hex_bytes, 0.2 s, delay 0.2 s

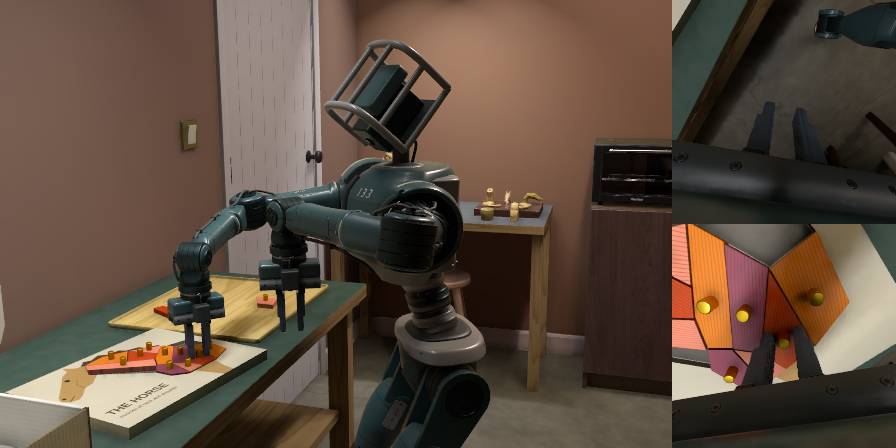R -305 576 1516, 0 100 0, 88 0 48, 22. L -91 455 1330, 1 100 0, 100 -1 8, 22. Base. Camera 616, 0 20 98, 100 2 0

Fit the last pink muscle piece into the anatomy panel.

8018007AB800800800CD68076AD83B80080081CCD8800800800
